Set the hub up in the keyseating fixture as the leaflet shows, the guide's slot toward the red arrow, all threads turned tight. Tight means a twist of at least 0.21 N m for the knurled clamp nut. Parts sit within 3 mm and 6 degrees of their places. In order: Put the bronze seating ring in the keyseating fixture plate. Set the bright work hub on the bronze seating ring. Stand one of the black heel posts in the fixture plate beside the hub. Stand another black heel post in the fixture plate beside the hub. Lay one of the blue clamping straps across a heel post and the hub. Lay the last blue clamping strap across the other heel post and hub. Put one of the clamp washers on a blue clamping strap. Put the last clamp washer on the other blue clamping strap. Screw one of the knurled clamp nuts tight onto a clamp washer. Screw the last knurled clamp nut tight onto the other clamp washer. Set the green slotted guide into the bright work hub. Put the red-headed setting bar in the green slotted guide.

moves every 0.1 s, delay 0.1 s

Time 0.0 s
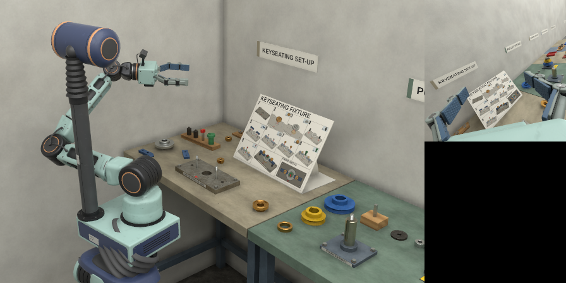C523 R483633735600507502501509400138e369686684

hold
R500498500
R500493500e500493500
R500486500e500485500
R500479500e500479500
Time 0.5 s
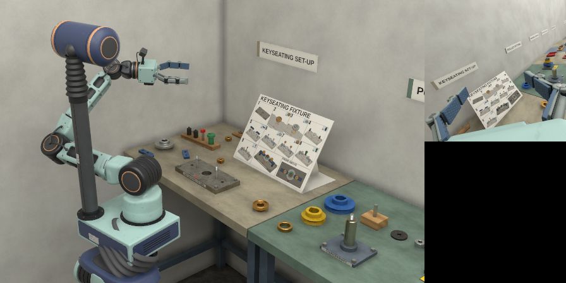C523 R483631735600507502501509400138e369685684

R500475500e500475500
R500474500e500475500
R500476500e500476500
R500478500e500478500
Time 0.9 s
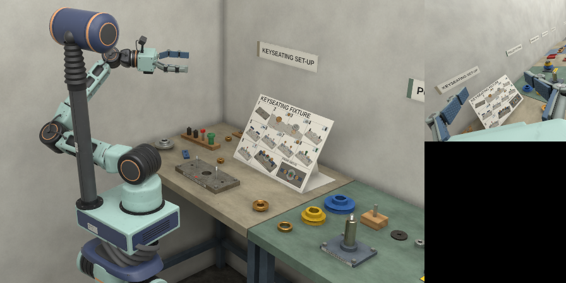C523 R483620735600507502501509400138e369675685

R500479500e500479500
R500479500e500479500
R500478500e500479500
R500480500e500480500
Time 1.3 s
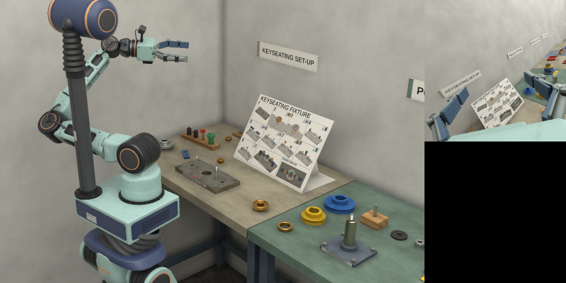C523 R483610735600507502501509400138e369665685

R500481500e500480500
R500483500e499482499
R500487500e499487499
hold
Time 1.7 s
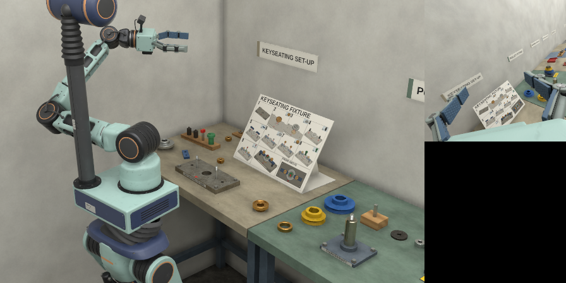C523 R483601734600507502501509400138e369655684

hold
hold
hold
hold
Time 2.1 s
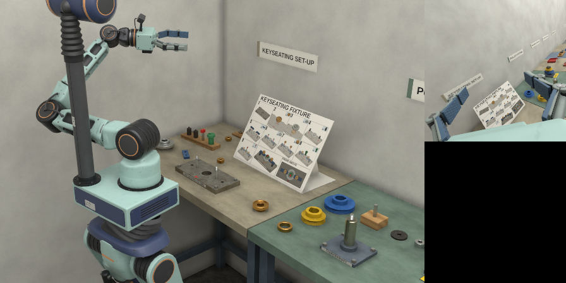C523 R483601735600507502501509400138e369655684

R510494497502499502500e500483498
R521488494505498504495e499466493
R533484489508497506500e504457496
R542483486510497507492
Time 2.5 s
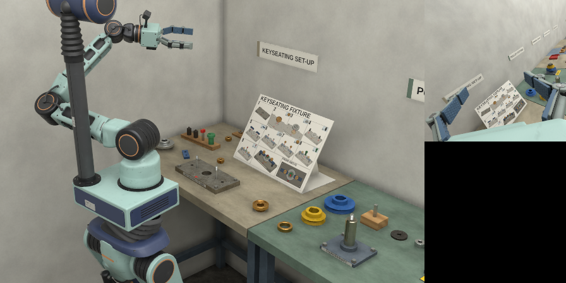C523 R491597732599512505503516401133e369643683

R551485483511496508500
R556488480512496508500e519446498
R557493477513497508500e522449498
R557499477513498507495
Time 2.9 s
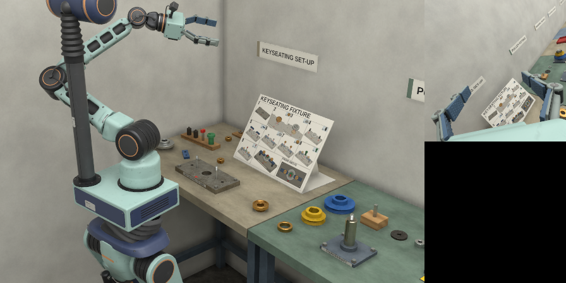C523 R514592723596523513504534406129e378619683

R557505476513499507500
R554512476512500507500
R551523478507501507500
R548533482501502507500e535468500
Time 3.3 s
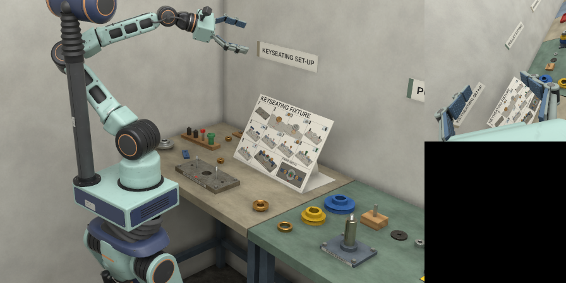C523 R538597713593531517500549413124e391598679

R544541485498502507500e535475505
R540545486495502507496
R536547485494501507500
R533549484494500507495e540476495
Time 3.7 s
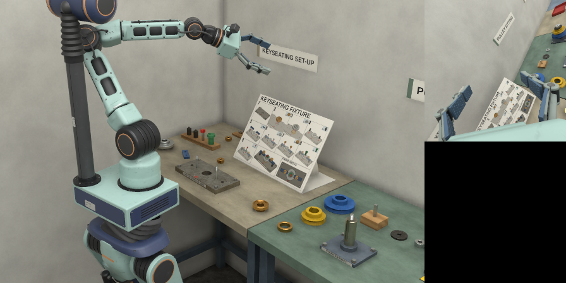C523 R557616706590542512492543410120e408588681

R530553484493500507500e542477494
R528555485493499508500e546478492
R524556486494497509500e547480489
R520556486494495509495e549483487
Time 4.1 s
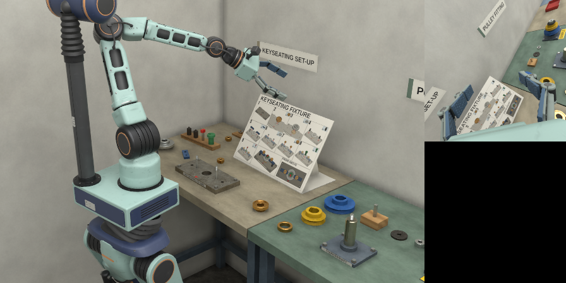C523 R569640699584554509488534407119e428578677

R515552489494493508500e547485482
R510548493494492507500e545487479
R506544496494491507497e542490480
R502540499493489506500e536494483
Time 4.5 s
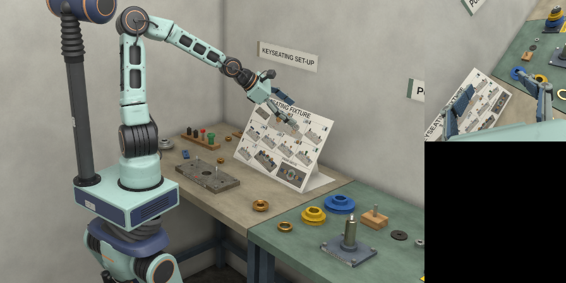C523 R575661696576564512496524403111e447573670

R498538501491488506500
R496537502491487506496
R495535503491486506500
R493533503491485506500
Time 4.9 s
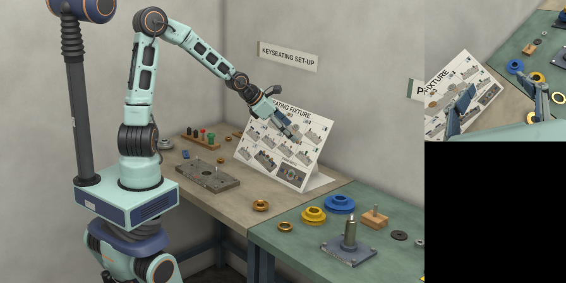C523 R574676696569571516511512401107e457573666

R491530505492485506496
R491524507493485505500
R492517508495485504500
R492511509497485502497
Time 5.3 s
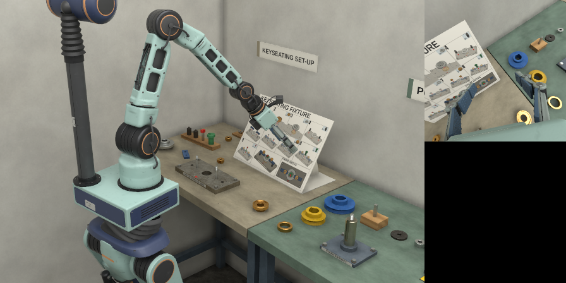C523 R571688698559578522532502405103e469573660

R494504508498487501500
R496500507499490500500
R498499505
hold
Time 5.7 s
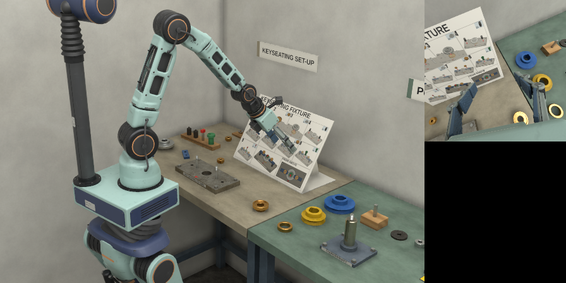C523 R569689701554579529548499412100e475573651

hold
hold
hold
B499503499
B497508497
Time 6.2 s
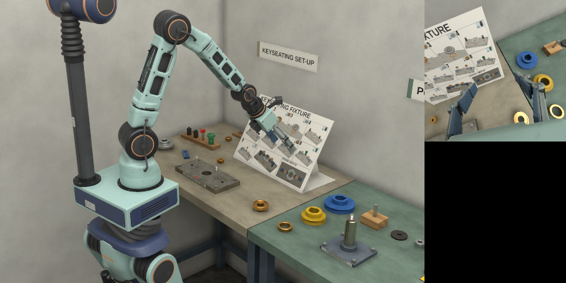C523 R569689702554579529548500412100e475573651

B496512496
B495516494
B493520493
B492523492
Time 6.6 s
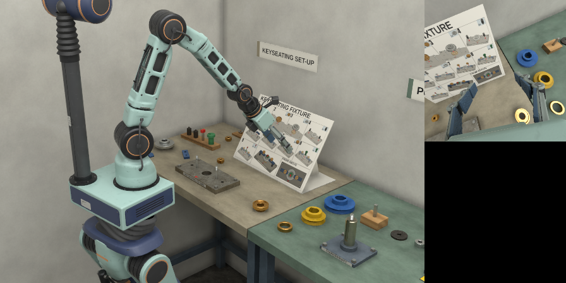C523 R565689702555579529546500411100e471573652

B491526491
B491529489
B490532488
B489534488
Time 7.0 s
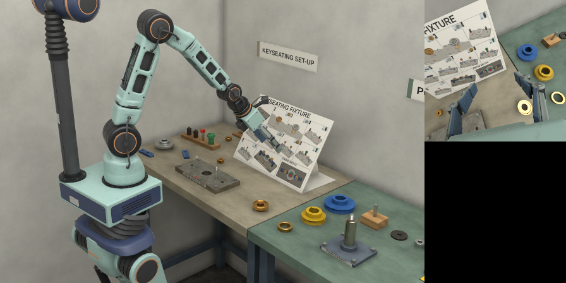C523 R556689703555579527544500410100e460573656

B488535488
B488536487
B488538486
B487539486
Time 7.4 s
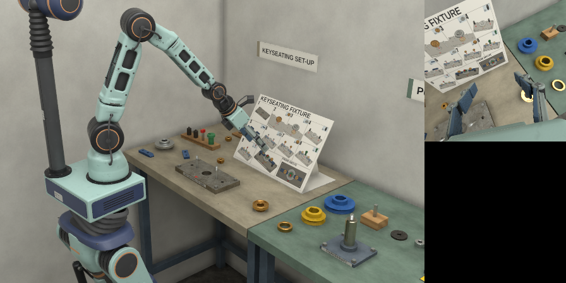C523 R542689705556579525540500408100e443573664

B487538487
B488537487
B489536487
B489534487
